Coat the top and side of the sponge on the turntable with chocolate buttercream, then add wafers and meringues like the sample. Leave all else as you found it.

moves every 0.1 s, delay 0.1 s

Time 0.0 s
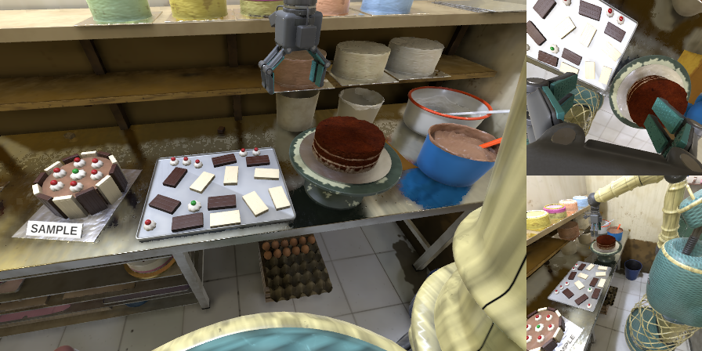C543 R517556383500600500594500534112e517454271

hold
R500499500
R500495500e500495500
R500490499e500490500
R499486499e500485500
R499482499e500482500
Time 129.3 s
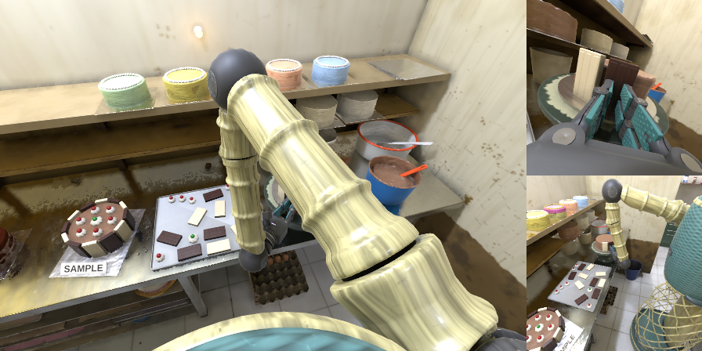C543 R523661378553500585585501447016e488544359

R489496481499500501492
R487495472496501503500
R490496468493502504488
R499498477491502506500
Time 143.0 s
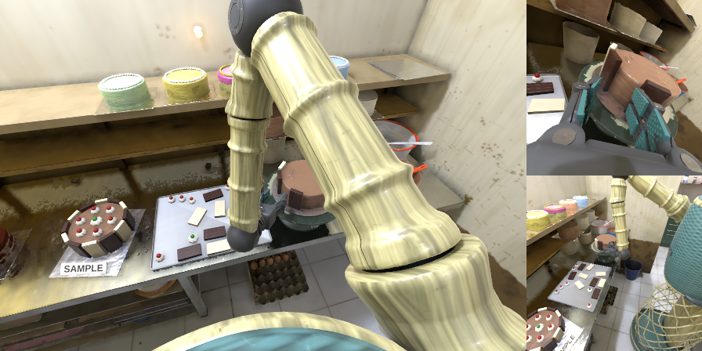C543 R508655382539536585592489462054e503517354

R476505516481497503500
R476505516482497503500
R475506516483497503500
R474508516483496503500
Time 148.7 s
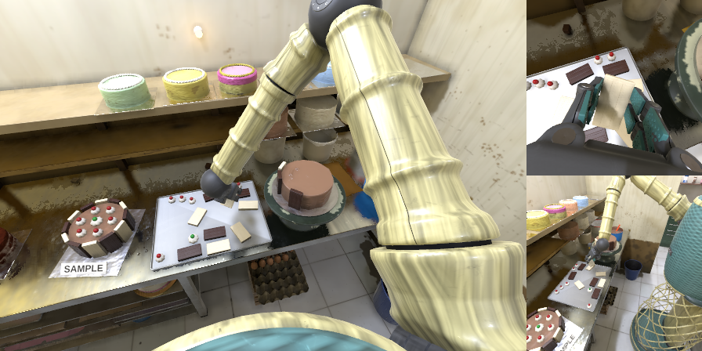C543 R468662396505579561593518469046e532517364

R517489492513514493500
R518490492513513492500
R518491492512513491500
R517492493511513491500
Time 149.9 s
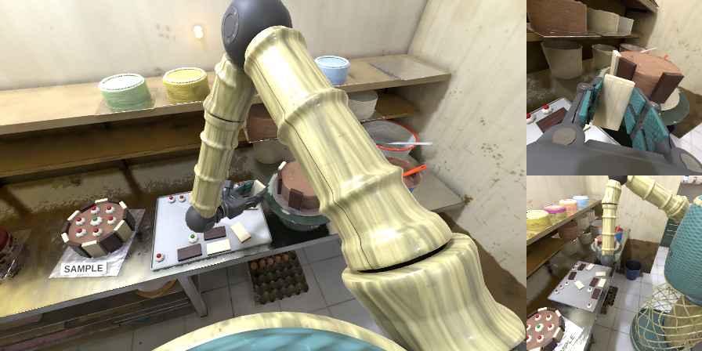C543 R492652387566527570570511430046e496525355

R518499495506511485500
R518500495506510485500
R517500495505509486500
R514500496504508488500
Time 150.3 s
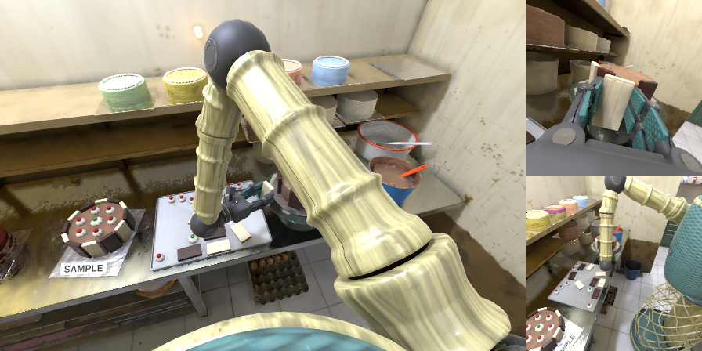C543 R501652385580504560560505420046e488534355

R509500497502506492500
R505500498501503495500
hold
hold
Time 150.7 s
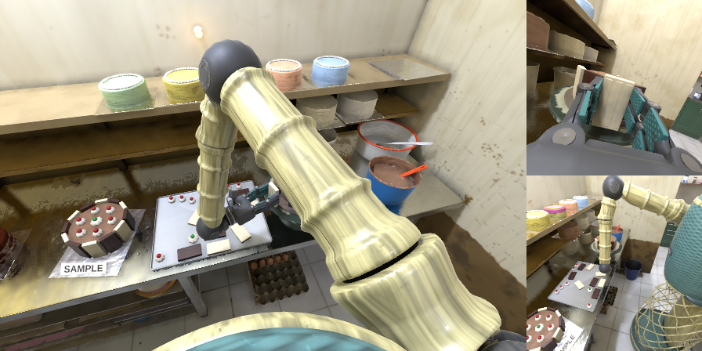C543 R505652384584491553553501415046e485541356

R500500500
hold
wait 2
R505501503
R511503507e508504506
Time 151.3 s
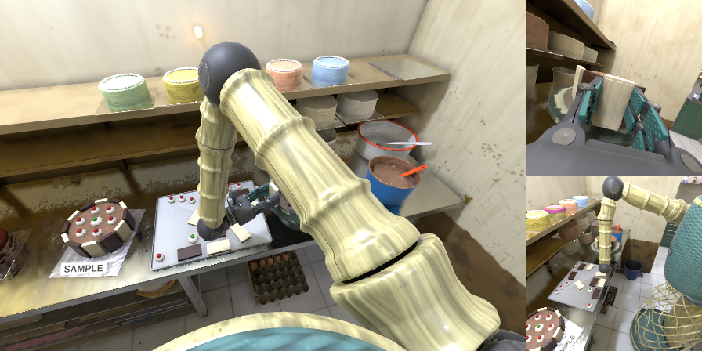C543 R506652384584491553553500415046e486541356

R515505509e509505507
R515505508500499499500e508504506
R510505506e506505505
R506504503e503505503
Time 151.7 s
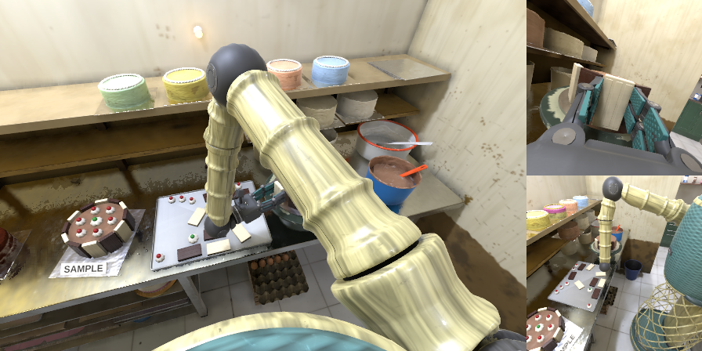C543 R511654387584490553553500416046e488543358

R503502501e501501501
R501501500500500500510e499501500
R500500500500500500508
hold
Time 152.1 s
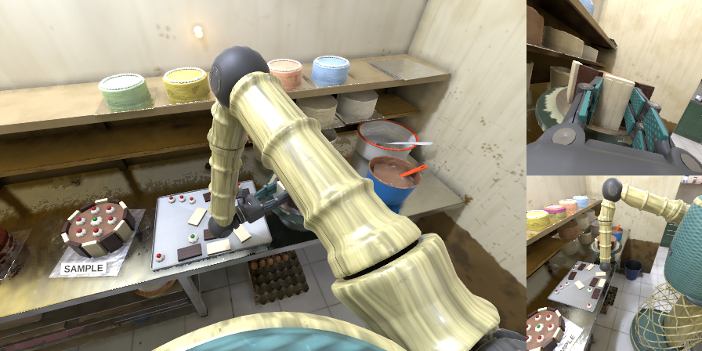C543 R513655388584490554554500416049e489544359

hold
R499500499
R494501496
R490502494500501501500
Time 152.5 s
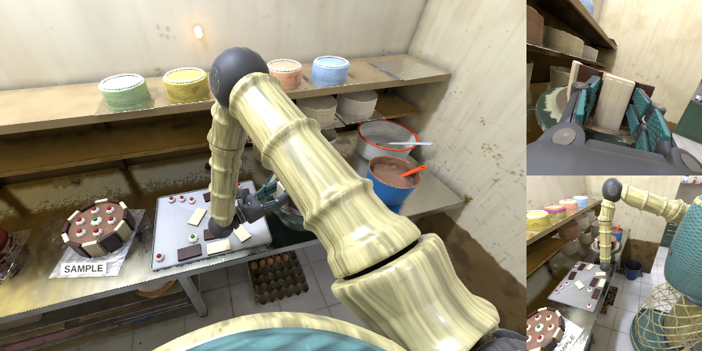C543 R512655388584490554554500416056e489544359

R491507495498501504500
R494512497496500507500
R497512498496500506500
R499509499498500504500
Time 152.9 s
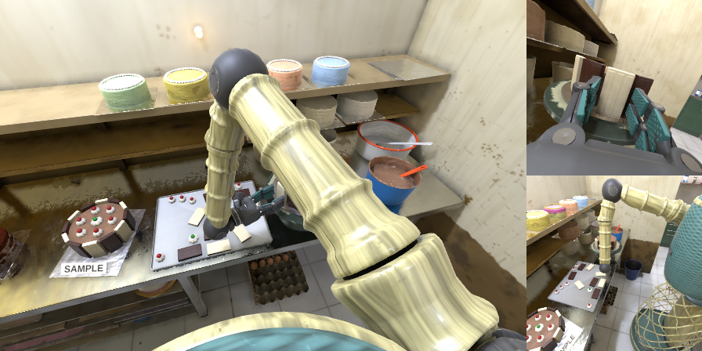C543 R509658386585496553553501415054e489544359

R499504499499500502500
R499501499
hold
R500500500500500500462
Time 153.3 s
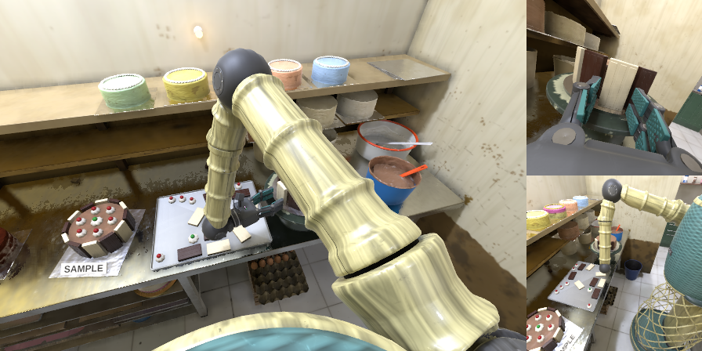C543 R509661386585500553553501415054e490545360

hold
hold
hold
hold
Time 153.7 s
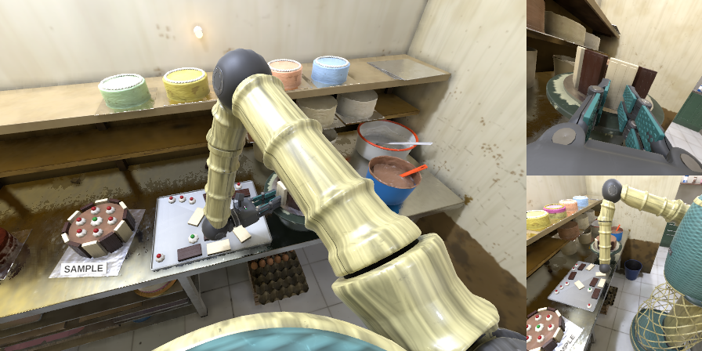C543 R508661386585500553553501415017e490545360

hold
R501500500
R504500502
R508499505
R510499506
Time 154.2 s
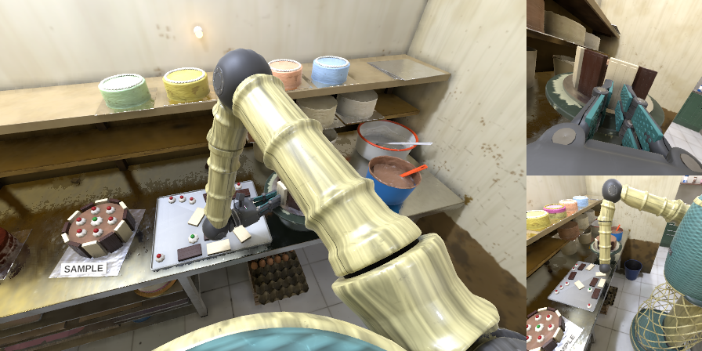C543 R509661386585500553553501415016e491545360

R509500505
R505500503
hold
hold
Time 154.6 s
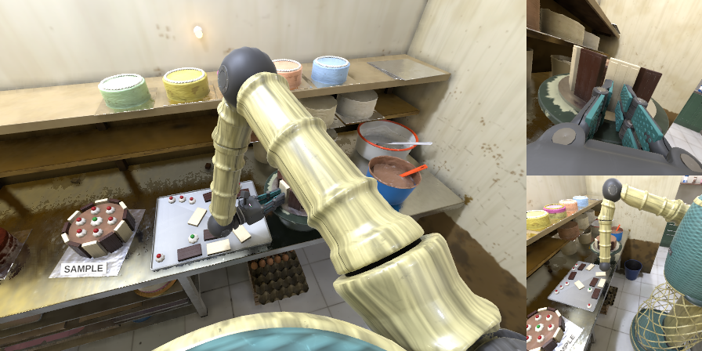C543 R513661388585500553553501415016e493544361

R491497492500500501500
R483495484499499502493
R483495474498497503500
R490497467496494506484
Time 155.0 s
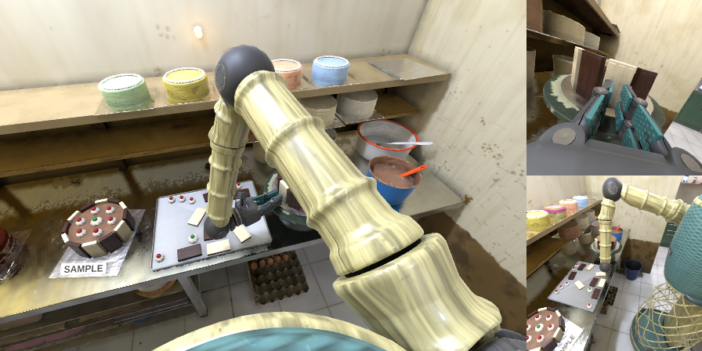C543 R508659384584503554554501416011e490542359

R505498467494492509500
R519498473493491510500
R528498483493491509500
R530499493494492507500
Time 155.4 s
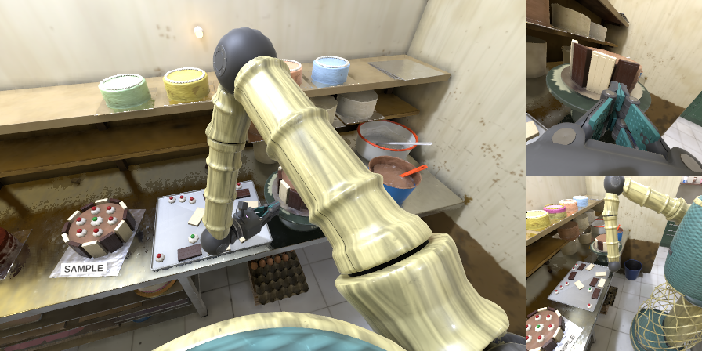C543 R510659372576516563563501423000e493535358

R523505499495495505500
R513510501497498503500
R506512502
R500511502
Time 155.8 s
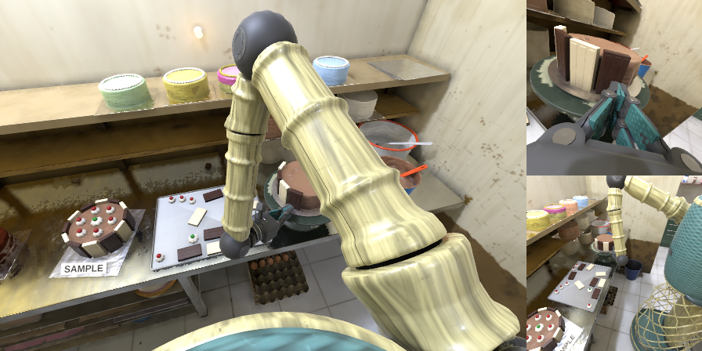C543 R520661371569527568570501428000e501531361

R493506505500502500500
R487502508500505500500
R481502514500508500500e504503503
R477502520500509500500
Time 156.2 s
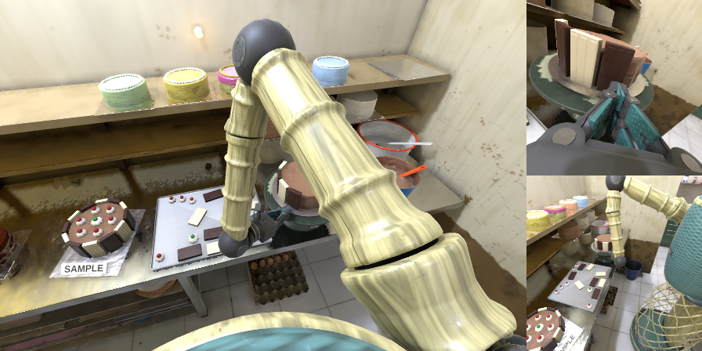C543 R517663374572526564566501425000e501534362

R476502524500510501500
R478502527500510501500
R481502529499510501500
R484502530499510501500
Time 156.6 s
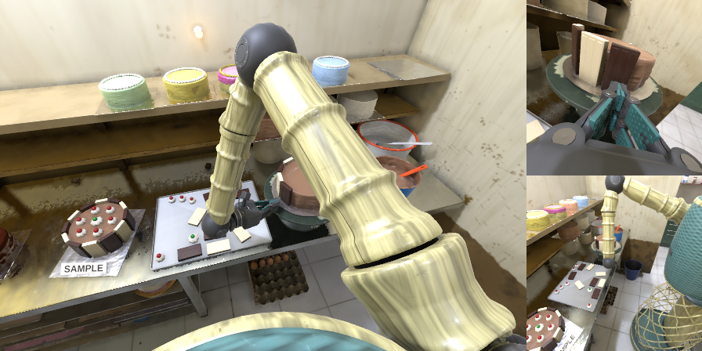C543 R508663382581526553555501416000e502536363

R488503531500510501500
R490503532500509500500
R493503530500508500500
R496502525500507501500
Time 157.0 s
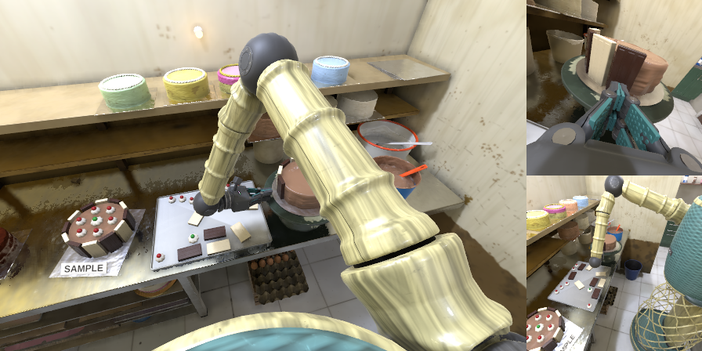C543 R501663396588526539541501409000e503540365

R498502517500504501500
R499503509500502501500
R500503504
hold
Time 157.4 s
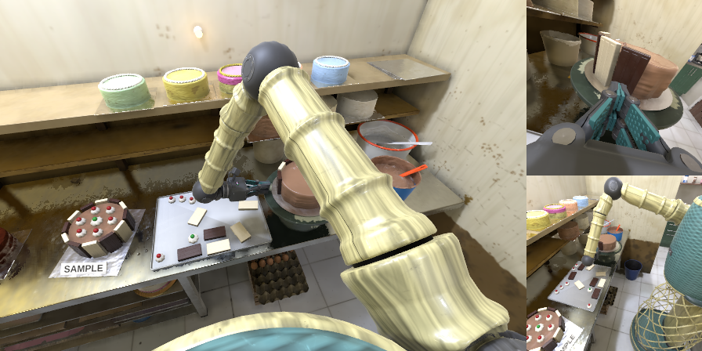C543 R500663403591526533534501406000e504543366

hold
hold
R494491499
R488481498499500502510
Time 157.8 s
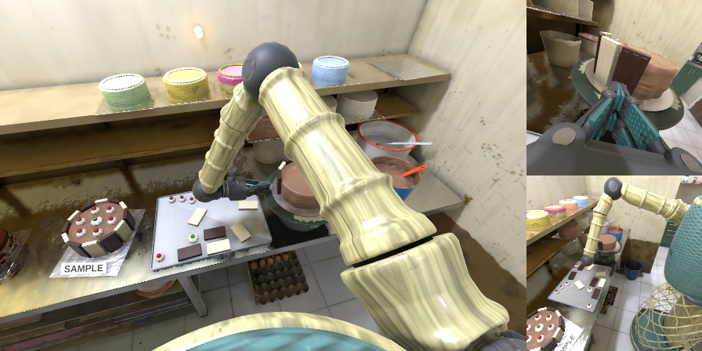C543 R500663404591526533533501406000e504544366

R483479495499500504512
R479486492498499508528
R474498494497498512500
R472508496496498515524
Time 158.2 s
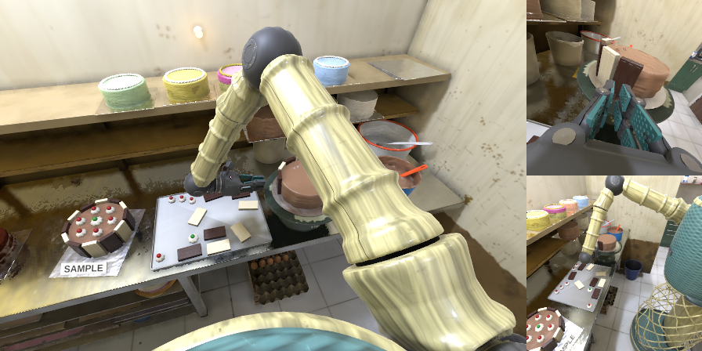C543 R493655402588533533535502406014e505536364

R471514501495498517500
R470515505494498518507
R471516508493498518500
R471518511493498518505
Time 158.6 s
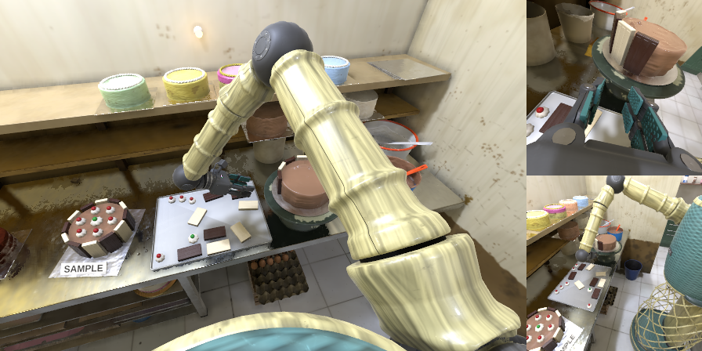C543 R480660401577556532537503407044e510536366

R471520514493498517500
R472520516492498517503
R473519517492498518500
R473520517492498518500
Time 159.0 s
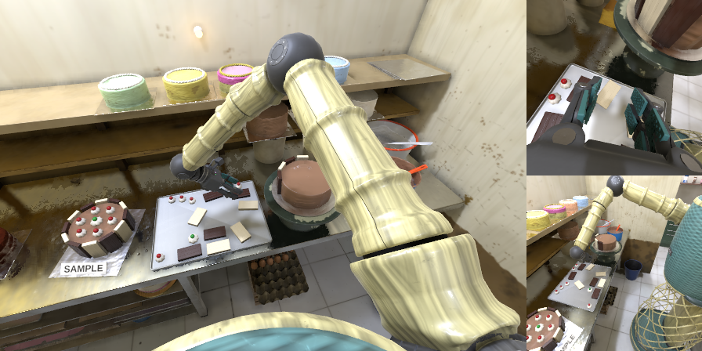C543 R466669408557578525539502408052e520544371

R473520518492498518500
R473521519492498517503
R474521520492499517500
R474522521491499517500
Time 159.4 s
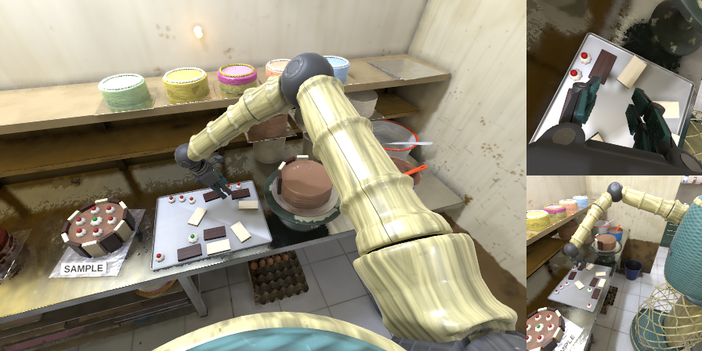C543 R455676415537591517541500409055e525552375

R474522522491499518500
R475521520492499517500
R480517517494499514500
R485512513495499510500
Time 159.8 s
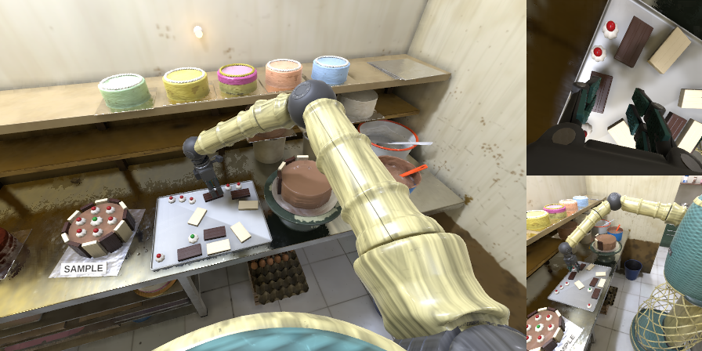C543 R442686425511599503542498409055e530571378

R491508508497500506500
R495505504499500504500
R498503502
R500501500500500501500
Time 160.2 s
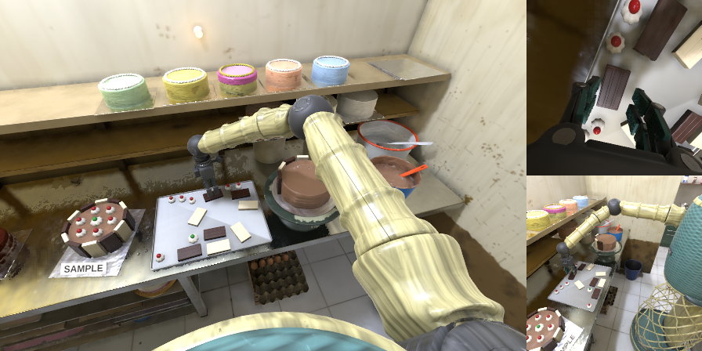C543 R439689428504600499543497410055e531575378

hold
hold
R500507500
R500515500
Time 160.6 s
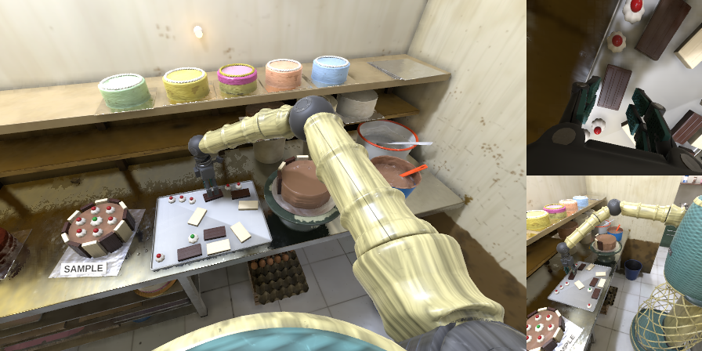C543 R439689428503600499543498410055e531576379

R500520500
R500519501
R500514500
R500508499
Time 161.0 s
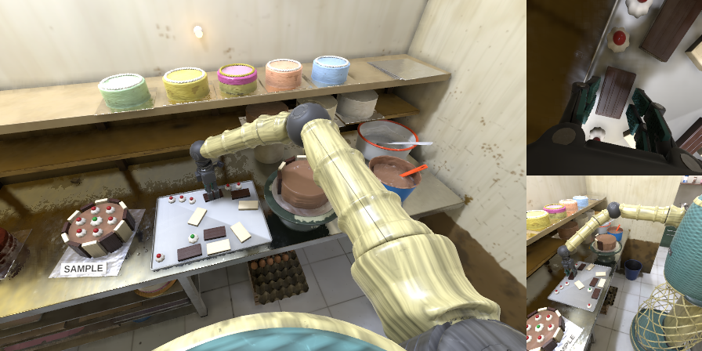C543 R439697428503600498543497410055e529581378

hold
hold
R500500500500500500487
hold
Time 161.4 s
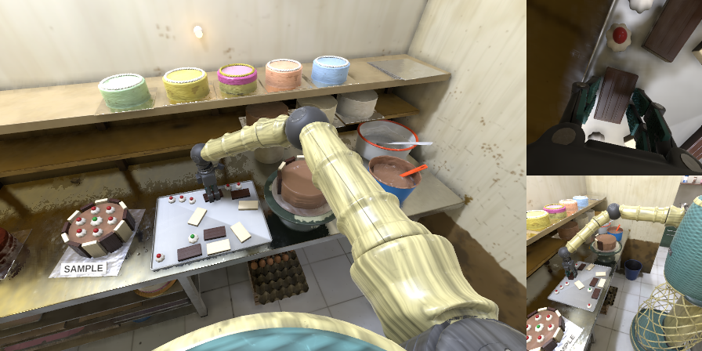C543 R439699428503600499543498410055e529582378

hold
hold
R500498500
R499492500500500500493
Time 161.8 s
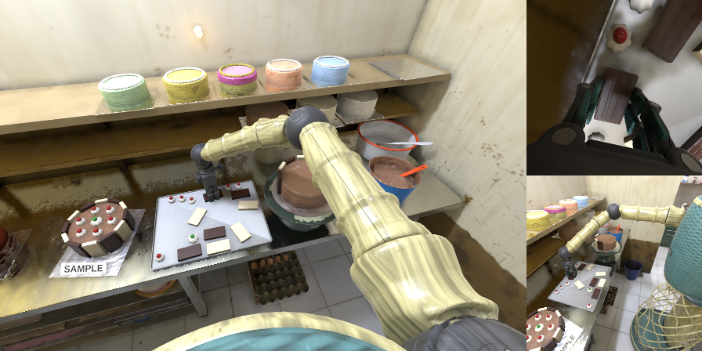C543 R439699428503600499543498410046e529582378

R500483499500500500504
R501470495502499498500
R503461490504498495500
R508463482506497491500
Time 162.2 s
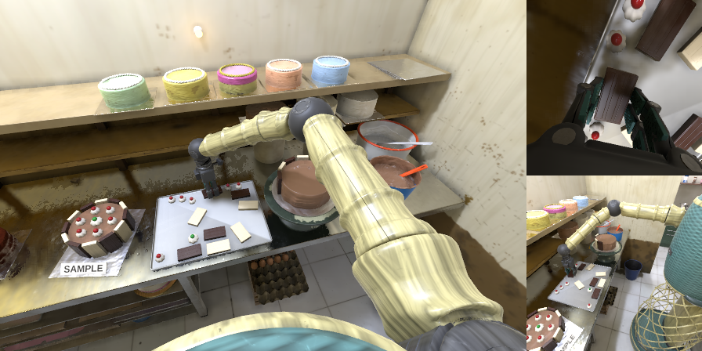C543 R439690427504600501544499410046e530577378

R512470476508496488500
R515474473510495486500
R516476472511494485500e482454489
R518477472511495485500e479459488
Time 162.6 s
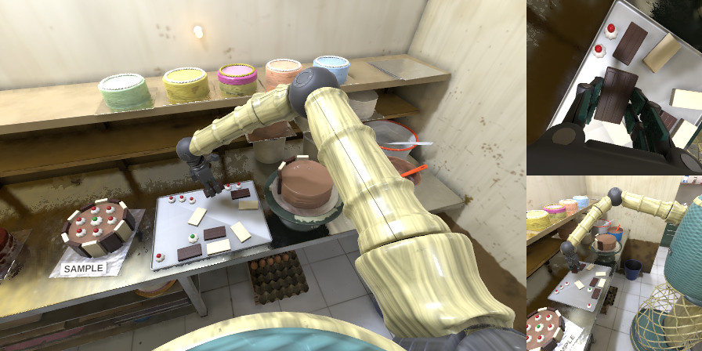C543 R445677417521597516550503413046e529558377

R519477473511495485500
R520479474511495485500
R522480474512495485500
R523481474512495486500
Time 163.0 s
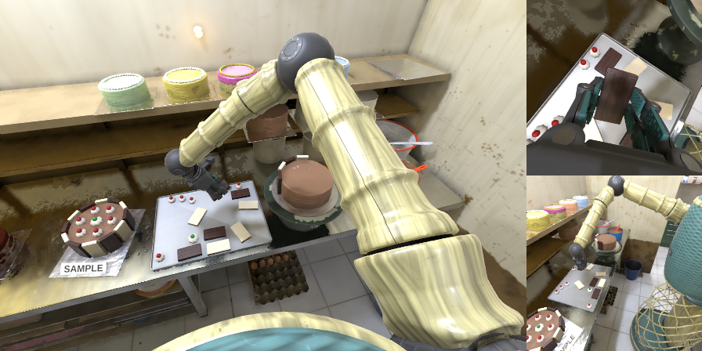C543 R453668405538586534558507419046e522541371

R525482474512495486500
R527483475512496486500
R529484476512496486500
R530485477512495486500
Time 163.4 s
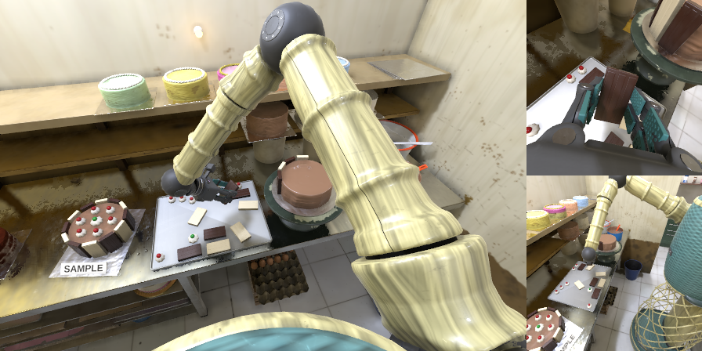C543 R465660394550569552565510425046e513528364

R532487478512495486500
R534489478512495486500
R537490479512495486500
R539492480512494487500
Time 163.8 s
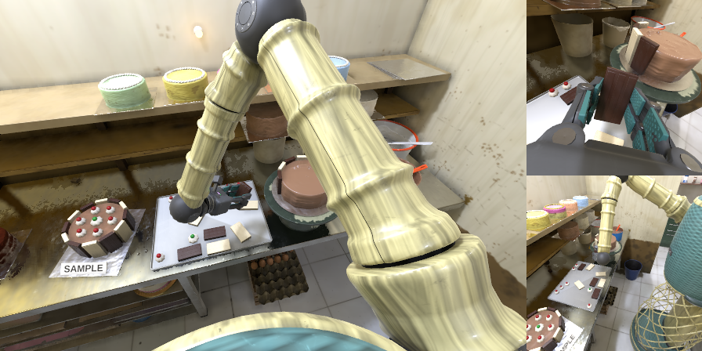C543 R482655384557545569574509433046e501521355

R541493481513494487500
R544495483513494487500
R546498484512494487500
R548501485512493487500
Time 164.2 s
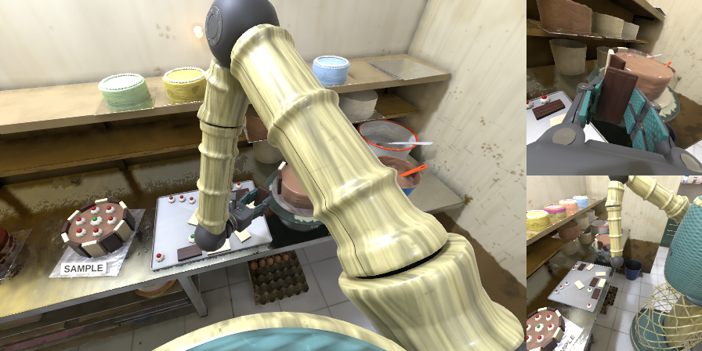C543 R498653377556524580581507441046e492523352

R549502486512493488500
R544503489510494490500
R535504492507496492500e491531507
R522503495504497495500
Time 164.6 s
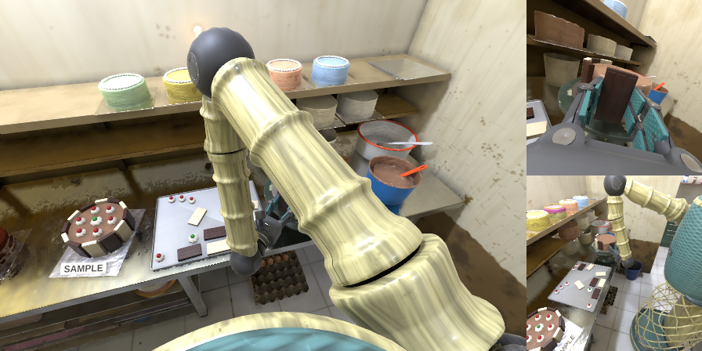C543 R518654372549502587587503451046e483535352

R511502498502499497500
R503501498501500499500
R500500499
hold
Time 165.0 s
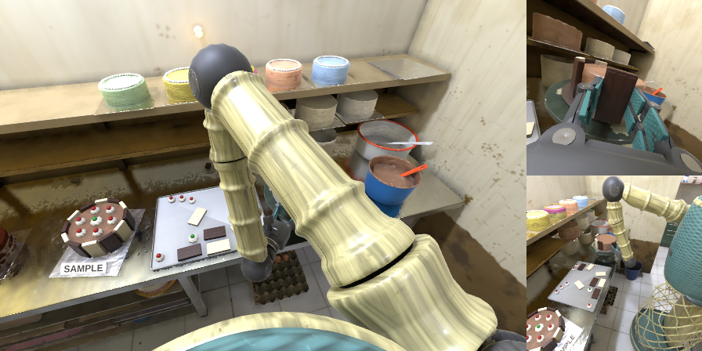C543 R523655371548498588588501452046e481541353

hold
hold
hold
R503502505
R507504511
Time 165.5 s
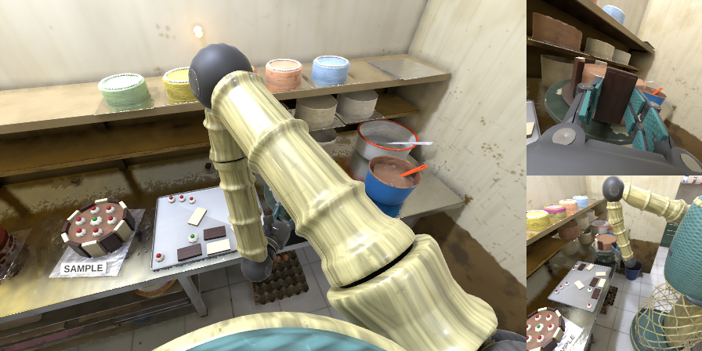C543 R523655371548498588588501452046e481541353

R509505515501500500500
R507505515
R505505510
R503505505500499499500
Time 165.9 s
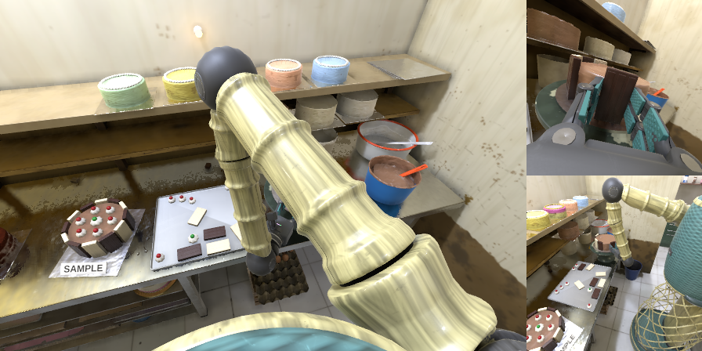C543 R526657377548497588588502452046e483543355

R501503502
R500501501500500500510
R500501501500500500508
R500501501500500500500
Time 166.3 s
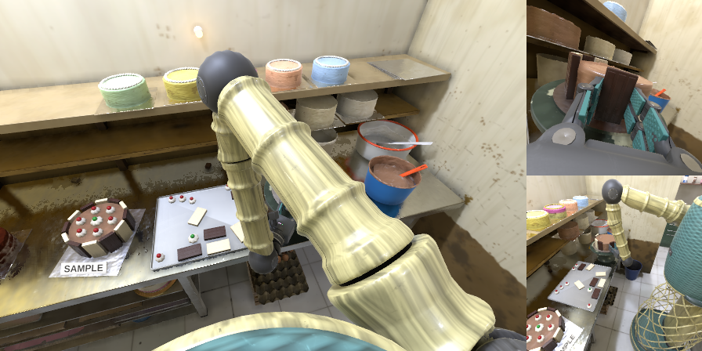C543 R527658379547496588588501453048e484544356

hold
R499499498
R496498492
R492497486
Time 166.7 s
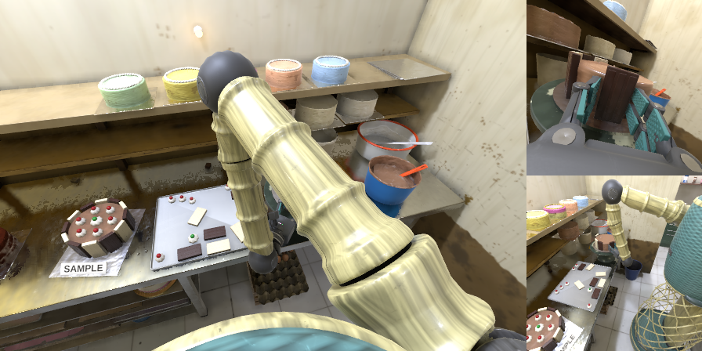C543 R526658379547497588588501453054e484545356

R488496481499502501500
R485495480497505502500
R485496488495509504500
R486498497494513507500
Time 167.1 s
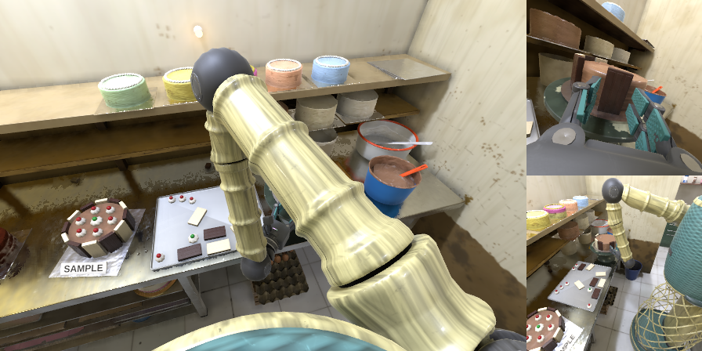C543 R522656371550499587587501450054e482542354

R487499502493515508500
R487500503493515508500
R486500503493515509500
R486500503494515510500
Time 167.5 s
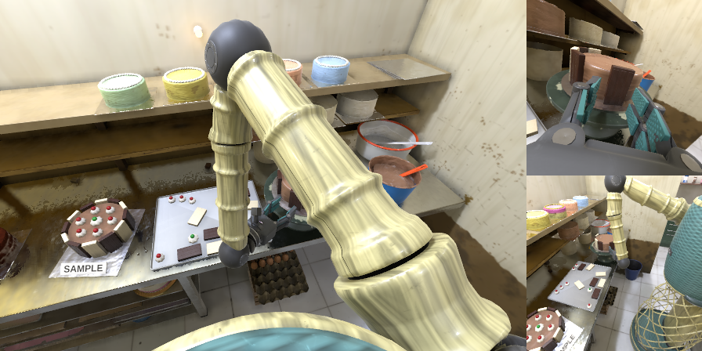C543 R515656371566514574574504433054e491532356

R487501502494515510500
R487502502494515510500
R487503503495514510500
R487503502495514510500
